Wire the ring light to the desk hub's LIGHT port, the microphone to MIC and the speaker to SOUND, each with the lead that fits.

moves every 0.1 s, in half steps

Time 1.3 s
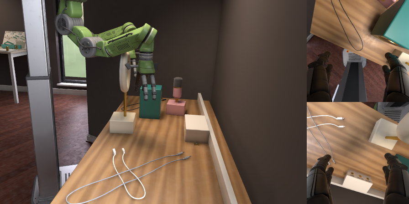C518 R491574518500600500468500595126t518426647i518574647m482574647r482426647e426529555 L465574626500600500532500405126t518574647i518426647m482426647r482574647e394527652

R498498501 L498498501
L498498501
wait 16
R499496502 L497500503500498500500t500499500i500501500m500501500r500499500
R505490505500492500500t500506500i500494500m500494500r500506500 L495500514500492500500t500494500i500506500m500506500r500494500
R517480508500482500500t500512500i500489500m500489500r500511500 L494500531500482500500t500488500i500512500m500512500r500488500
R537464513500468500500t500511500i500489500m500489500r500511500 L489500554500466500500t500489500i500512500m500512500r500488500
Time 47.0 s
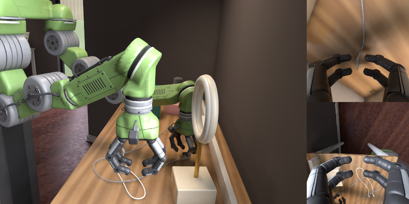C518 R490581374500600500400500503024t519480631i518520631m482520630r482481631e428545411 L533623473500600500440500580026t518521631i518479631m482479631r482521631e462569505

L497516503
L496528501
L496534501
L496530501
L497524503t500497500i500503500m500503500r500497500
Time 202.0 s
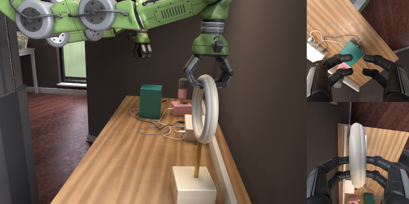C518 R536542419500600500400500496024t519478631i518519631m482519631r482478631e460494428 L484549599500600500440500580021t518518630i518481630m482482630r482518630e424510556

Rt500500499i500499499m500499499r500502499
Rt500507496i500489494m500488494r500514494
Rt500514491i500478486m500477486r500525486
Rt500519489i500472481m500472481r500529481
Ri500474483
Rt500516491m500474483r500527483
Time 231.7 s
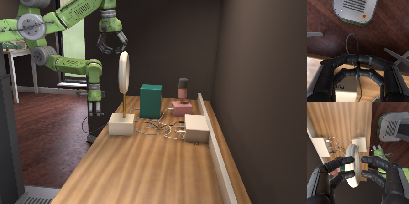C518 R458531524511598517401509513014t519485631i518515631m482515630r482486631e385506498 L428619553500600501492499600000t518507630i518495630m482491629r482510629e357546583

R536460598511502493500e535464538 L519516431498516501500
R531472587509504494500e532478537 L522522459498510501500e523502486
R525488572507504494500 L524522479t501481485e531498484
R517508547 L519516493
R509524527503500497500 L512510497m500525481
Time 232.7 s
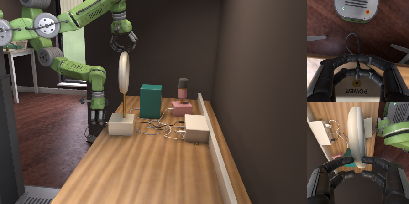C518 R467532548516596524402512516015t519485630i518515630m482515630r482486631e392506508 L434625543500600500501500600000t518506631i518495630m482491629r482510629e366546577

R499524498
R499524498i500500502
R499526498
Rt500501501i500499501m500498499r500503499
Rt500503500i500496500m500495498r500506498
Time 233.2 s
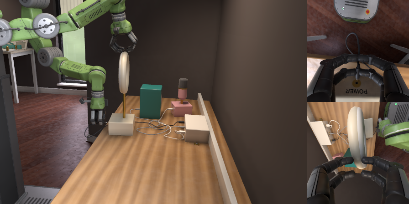C518 R467533548517596523402513516015t519484629i518515628m482514630r482487630e392506508 L434625543500600500501500600000t518506631i518495630m482491629r482510629e367546577

hold
hold
Rr500501499
hold
L501500498
L501502498
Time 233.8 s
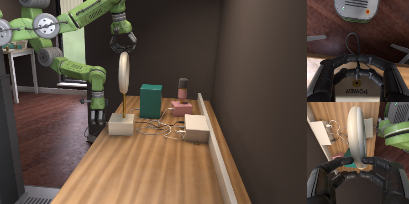C518 R467533548517596523402513516015t518484628i518515628m482510629r482491628e392506508 L434625543500600500501500600000t518506631i518495630m482491629r482510629e367546577

hold
hold
hold
hold
L502500499500498500500
Ri500497501 L506500498501496502500
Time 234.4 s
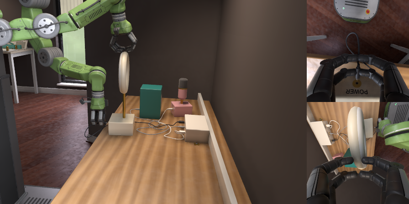C518 R467533548517596523402513516015t518484628i518515628m482510629r482491628e392506508 L434625543500600500501500600000t518506631i518495630m482491629r482510629e367546577

L510498497501494504500
L514498496501494504500
Rt500502501r500499500 L515500496501494502500
L516500498
L515500500
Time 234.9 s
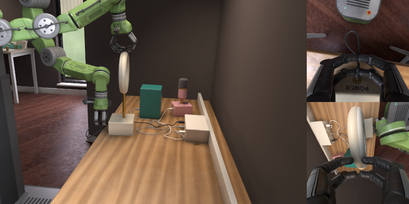C518 R467533548516596523402513516016t518484628i518516627m482510629r482490628e392506508 L437625542498600500496500600000t518506631i518495630m482491629r482510629e372545575

L516496500
L518496499
L522496498
L527496499
L529494499
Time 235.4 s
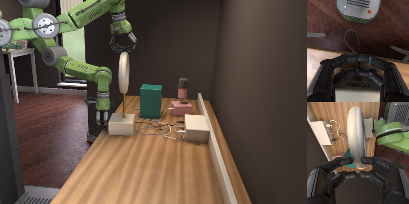C518 R467533548517596523402513515015t518483628i518515627m482510629r482490628e392506508 L440625542497600500495500600000t518506631i518495630m482491629r482510629e374545574

L523496500
Lr500474481
hold
Rt500504501i500498501r500501500
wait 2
L520496499
L516496500
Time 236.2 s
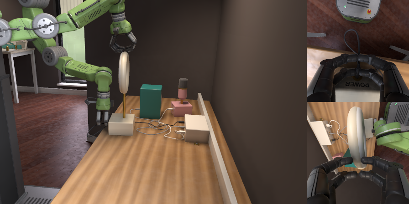C518 R467533548517596523402514515015t518483628i518514628m482510629r482491628e392506508 L440625542497600500495500600000t518506631i518495630m482491629r482510629e375545574

L510498499
Rt500503501r500499500 L504498499
Ri500498501m500501500 L502500499
L502500499
hold
Rt500503501i500497501m500499500 L502500499
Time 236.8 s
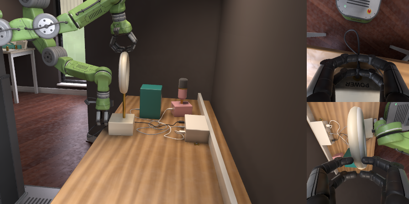C518 R467533548517596523402513516015t518484628i518515627m482510629r482490628e392506508 L440625542498600500496500600000t518506631i518495630m482491629r482510629e374545574

Rr500501500
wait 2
R499520498t500501501i500498501 Lt500484487i500524480m500523484r500476484
R499516498t500499500i500499500r500499500 Lt500495494i500510491m500511493r500488493
R500510500i500501500m500502500r500498500 Lt500509499i500492499m500495500r500504500
R500502500t500498500i500502500m500503500r500497500 Lt500514500i500486501m500490502r500510502
R500490500502500499500t500498501r500497500 Lt500515501i500483501m500488502r500511502
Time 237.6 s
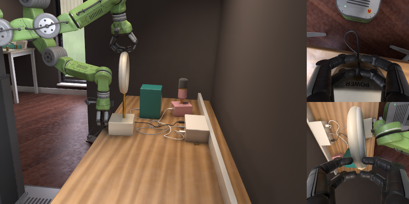C518 R467533548515596523402512516018t518483627i518516627m482511629r482489628e393506508 L440625542498600500496500600013t518516630i518487630m482485629r482516630e373545574

R499474498499500498500i500502501 Lt500508501i500489501r500509502
R496458499t500500501m500504501r500496501 L494492502t500502500i500496500m500496500r500503500
R491446498t500500501i500501502m500505501r500495501 L490484501m500500501
R493432496t500500502i500500503r500495502 L485470500m500501500r500499500
R495422495i500500502m500503501 L479456499r500499500
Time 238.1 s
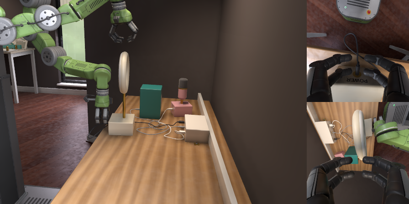C518 R467519547516596523402513516020t518482629i518518630m482517629r482483630e393498509 L438621542498600500496500600025t518521630i518480630m482479631r482521631e372545575

R497424497i500500501m500502501r500498501 L467438498
R498432499 L454426498
R498448499i500501501 L450424497
R496466499 L452430498
R496484499 L462450498
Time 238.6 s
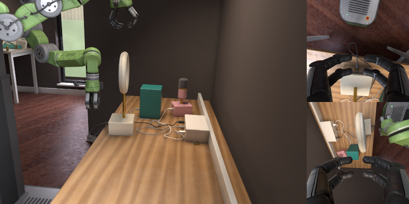C518 R467506547516596523402513516021t518481630i518518630m482518630r482482630e395486509 L428603542499600500496500600025t518521630i518480630m482480631r482520631e361542580

L475470498
L489486499
hold
L499498498
hold
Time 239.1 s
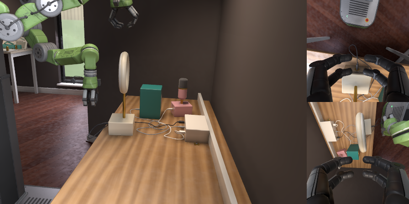C518 R467506547516596523402513516021t518481630i518518631m482518630r482482630e395485509 L425599542498600500496500600025t518521630i518480630m482480631r482520631e359541580

hold
hold
L494500500
R496498499
hold
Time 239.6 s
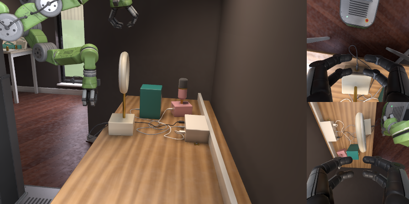C518 R467505547516596523402513516021t518481630i518518631m482518630r482482630e395485509 L424599542498600500496500600025t518521630i518480630m482480631r482520631e359541580

hold
hold
hold
hold
hold
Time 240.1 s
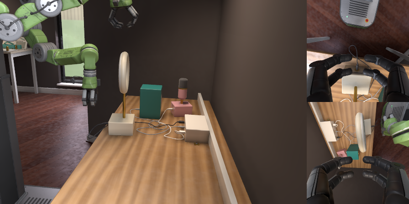C518 R467505547516596523402513516021t518481630i518518631m482518630r482482630e395485509 L425599542498600500496500600025t518521630i518480630m482480631r482520631e359541580

hold
hold
hold
hold
hold
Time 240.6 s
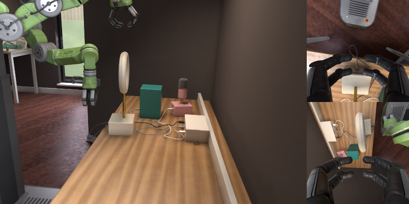C518 R467505547516596523402513516021t518481630i518518631m482518630r482482630e395485509 L425599542498600500496500600025t518521630i518480630m482480631r482520631e359541580

done
